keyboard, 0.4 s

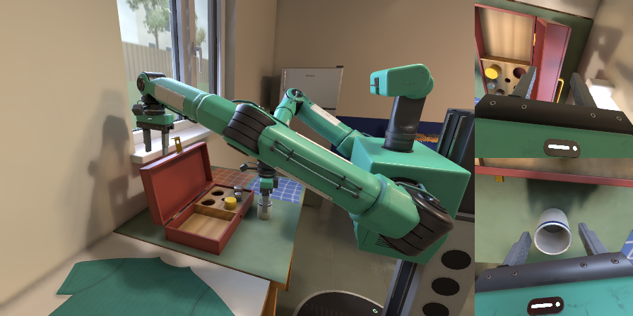R 119 455 801, 0 100 0, 10 0 99, 78. L -265 219 730, -4 100 1, -94 -4 34, 57. Base. Camera 516, 1 31 95, 100 -2 0

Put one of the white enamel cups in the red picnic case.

R> f6
